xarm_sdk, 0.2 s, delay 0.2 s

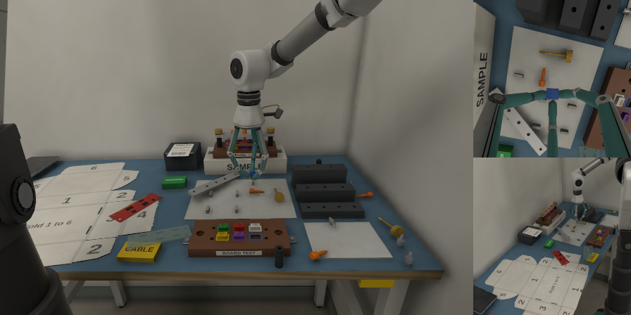R 310 -461 82, 0 0 -100, -83 55 0, 15, tips 0 -16 199, 15 9 199, -6 5 196. Base. Camera -334 -262 435, 89 -22 -41, -26 -97 -4
arm.set_servo_cartesian([310.4, -460.8, 82.0, -180.0, 0.0, -123.5])
arm.set_gripper_position(73)
arm.move_thumb(0.0, -16.3, 199.2)
arm.move_index(14.9, 9.2, 199.5)
arm.move_middle(-6.4, 4.8, 196.3)
base.move(0.0, 0.0, 0.0)

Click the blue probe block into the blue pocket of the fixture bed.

arm.set_servo_cartesian([310.3, -460.2, 82.4, -180.0, 0.0, -123.5])
arm.set_gripper_position(1)
arm.move_thumb(0.0, -5.2, 196.1)
arm.move_index(2.9, -5.5, 193.6)
arm.move_middle(-4.1, 3.7, 195.5)
base.move(12.0, 42.7, -12.7)
